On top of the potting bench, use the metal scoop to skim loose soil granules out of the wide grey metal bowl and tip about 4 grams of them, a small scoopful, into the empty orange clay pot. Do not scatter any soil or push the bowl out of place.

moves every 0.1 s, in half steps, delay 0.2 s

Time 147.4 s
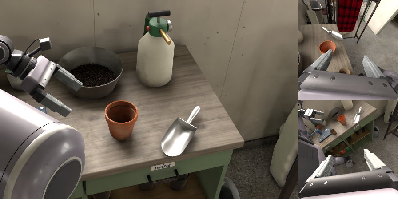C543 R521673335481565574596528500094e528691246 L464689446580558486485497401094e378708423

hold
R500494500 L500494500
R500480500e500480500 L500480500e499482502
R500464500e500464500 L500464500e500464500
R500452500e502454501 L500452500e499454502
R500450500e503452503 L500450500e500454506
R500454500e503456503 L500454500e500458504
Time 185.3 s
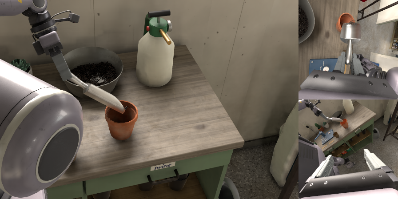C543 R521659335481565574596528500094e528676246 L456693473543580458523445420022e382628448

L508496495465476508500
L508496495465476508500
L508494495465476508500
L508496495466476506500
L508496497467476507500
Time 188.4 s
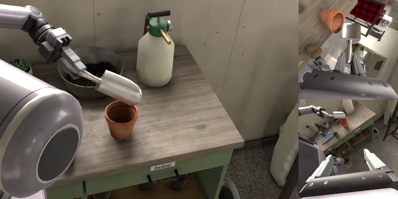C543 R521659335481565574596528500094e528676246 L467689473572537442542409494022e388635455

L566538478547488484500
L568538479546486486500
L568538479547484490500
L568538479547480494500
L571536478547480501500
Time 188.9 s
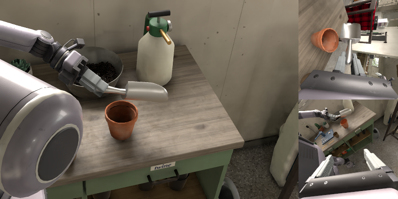C543 R521659335481565574596528500094e528676246 L484699467584542467529413460022e386638453

L570536480547480505500
L570534480546478509500
L569532482544476513500
L571532482541476516500
L572536485540476519500
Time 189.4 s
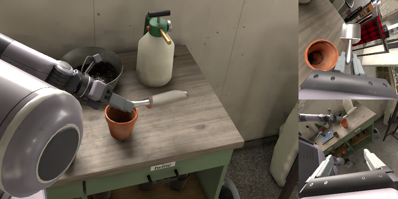C543 R521659335481565574596528500094e528676246 L502709462586550504540436434022e393645458

L571544489538476523500
L569550494537476527500e653546514
L566556500533476530500
L561564504532478529500
L549562506526482523500
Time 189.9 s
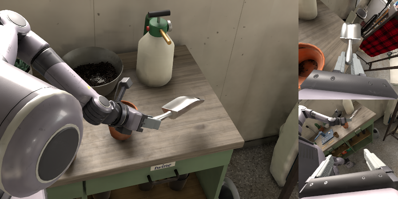C543 R521659335481565574596528500094e528676246 L521720458570558541565472429022e427654467

L534560507517488517500
L518550505509494510500
L506540502505498504500
L500526500
L500516500
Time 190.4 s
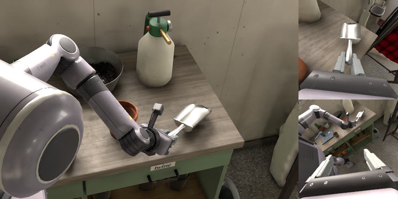C543 R521659335481565574596528500094e528676246 L532737459551561561577499437022e454665460

hold
hold
hold
L499500502500500500535
hold
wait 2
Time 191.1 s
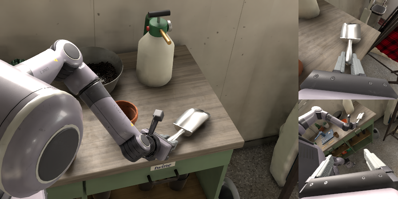C543 R521659335481565574596528500094e528676246 L532741459550561562577500437022e455667459

hold
hold
hold
hold
L494482493500498500538
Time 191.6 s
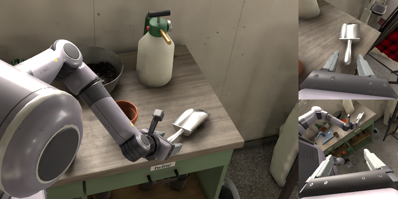C543 R521659335481565574596528500094e528676246 L532741459550560562577500437057e455667459

L489464485
L483444476
L477436470
L474432468
L474434468e485472511
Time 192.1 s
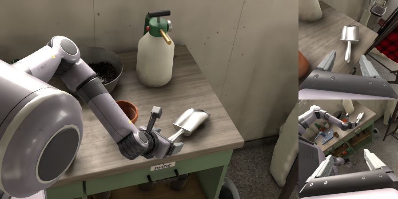C543 R521659335481565574596528500094e528676246 L530734456550561562578500437090e453665460

L478444472e493476506
L484458479
L492478488
hold
hold
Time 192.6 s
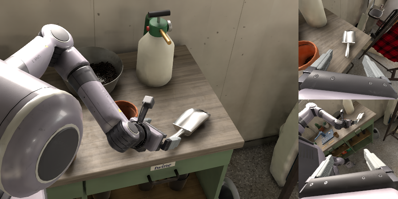C543 R521659335481565574596528500094e528676246 L524718449550560562578500437094e450659463

hold
hold
hold
hold
hold
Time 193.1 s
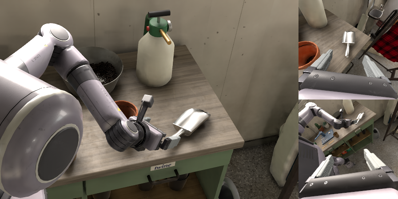C543 R521659335481565574596528500094e528676246 L523718448550560562578500437094e450658463

hold
hold
hold
hold
hold
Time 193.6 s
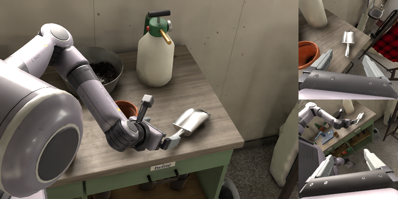C543 R521659335481565574596528500094e528676246 L523718448550560562578500437094e450658463

done
